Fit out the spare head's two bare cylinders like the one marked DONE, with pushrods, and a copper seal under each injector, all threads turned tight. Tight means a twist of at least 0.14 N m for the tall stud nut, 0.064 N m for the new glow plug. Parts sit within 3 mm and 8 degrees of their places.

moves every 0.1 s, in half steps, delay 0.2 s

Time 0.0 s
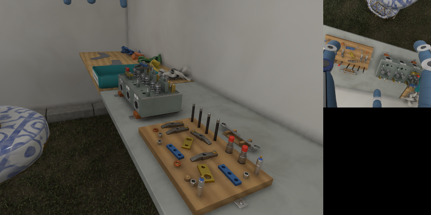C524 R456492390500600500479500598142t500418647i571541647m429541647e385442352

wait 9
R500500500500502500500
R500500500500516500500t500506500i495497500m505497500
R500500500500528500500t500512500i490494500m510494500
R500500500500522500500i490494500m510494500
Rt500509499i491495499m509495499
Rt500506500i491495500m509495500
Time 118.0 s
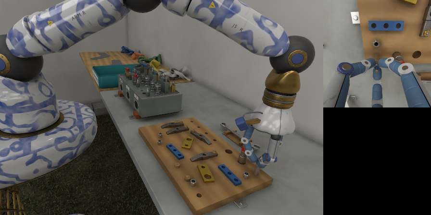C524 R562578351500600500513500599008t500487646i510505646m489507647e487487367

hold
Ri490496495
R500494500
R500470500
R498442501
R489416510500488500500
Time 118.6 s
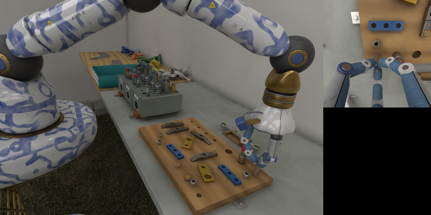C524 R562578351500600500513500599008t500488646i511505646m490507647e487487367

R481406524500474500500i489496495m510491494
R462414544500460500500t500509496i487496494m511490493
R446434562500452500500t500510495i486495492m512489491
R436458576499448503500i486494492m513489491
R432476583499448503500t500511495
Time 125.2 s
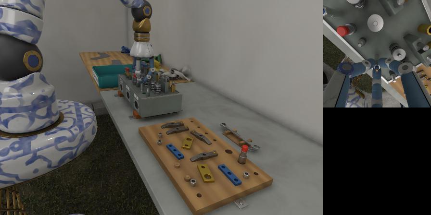C524 R480559449501600501565500424007t500488646i510505646m490505647e427452405

R500498500500604500500
R500498500500566500500
hold
R502498499500504500500
hold
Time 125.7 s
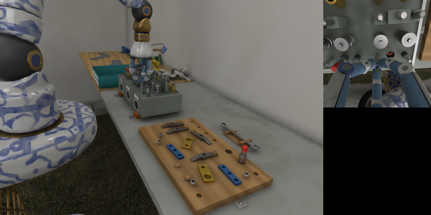C524 R480559449500600501482501402007t500488646i510505646m490505647e424453409

Rt500508496i489496494m510494494
R500498500t500503499i496499498m504498498
R500498500501492497500t500499500i501500500m500501500
R499498498501470497500t500499500i501501500m499500500
R499500498500444500500t500498500i502501500m499501500
R500500500498418501500t500498499m498501499
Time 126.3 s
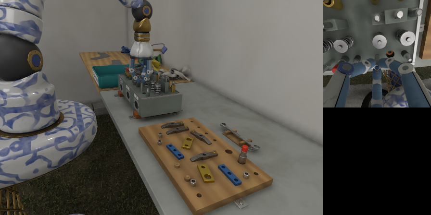C524 R480559449501600501482501402009t500488646i510506647m488506647e424453409

R500500500499398498500t500495499i505502499m496503499
R499498498499388498500t500495500i504502500m496503499
R499498498500386500500t500497501m497502500
R500500500500386500500m499501500
R500500500499386498500e510498493
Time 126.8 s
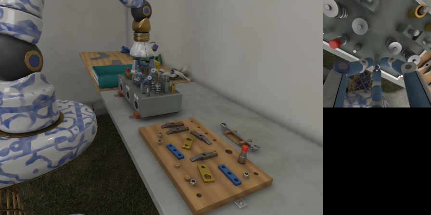C524 R480559449501600501555500416018t500482646i514508646m485508646e427451405

R500500500499386498500
R500500500500386500500
R502500499498388501500
R500498500499388498500
R500498500499386498500
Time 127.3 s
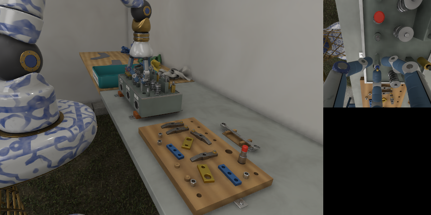C524 R480559449501600501600499505021t500481647i516509647m484509647e430451402

R500500500500386500500
R500500500498386501500
R500500500497386499500
R500500500500386500500
R500500500500386500500
